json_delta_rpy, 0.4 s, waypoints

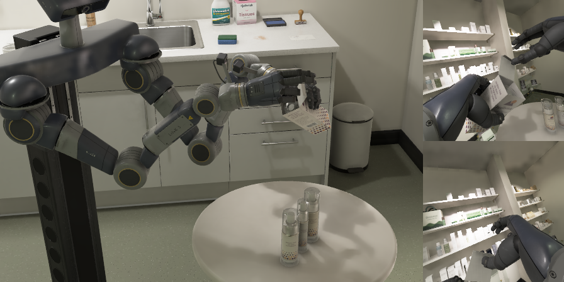R 656 207 1319, 46 86 -22, 76 -26 59, 64, tips 15 8 124, 24 86 126, 6 87 125, -10 40 67, -22 39 60. L 610 289 1208, 67 -32 -67, -74 -29 -60, 49, tips 15 -13 124, 21 -76 125, 4 -77 125, -13 -77 122, -27 -82 109. Camera 1377 -987 1879, -58 68 -46, 77 64 -3

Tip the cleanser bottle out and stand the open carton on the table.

{"right": {"position": {"x": -27.5, "y": -18.8, "z": -28.3}, "rotation": {"roll": 7.5, "pitch": 13.7, "yaw": 3.5}, "thumb": {"thumb_x": -0.3, "thumb_y": 0.1, "thumb_z": 0.0}, "index": {"index_x": 0.0, "index_y": 0.1, "index_z": 0.0}, "middle": {"middle_x": 0.0, "middle_y": 0.1, "middle_z": 0.0}, "ring": {"ring_x": 0.0, "ring_y": 0.0, "ring_z": 0.1}, "little": {"little_x": 0.2, "little_y": 0.0, "little_z": 0.1}}, "left": {"position": {"x": 1.3, "y": 5.5, "z": 11.1}, "rotation": {"roll": 11.5, "pitch": -1.1, "yaw": 0.1}, "grip": 0.35, "thumb": {"thumb_x": -0.9, "thumb_y": -14.2, "thumb_z": -1.8}, "index": {"index_x": 0.1, "index_y": 7.1, "index_z": -0.9}, "middle": {"middle_x": 0.2, "middle_y": 3.2, "middle_z": -0.8}, "ring": {"ring_x": 0.3, "ring_y": 2.2, "ring_z": -0.4}, "little": {"little_x": -0.1, "little_y": 0.0, "little_z": 0.0}}}
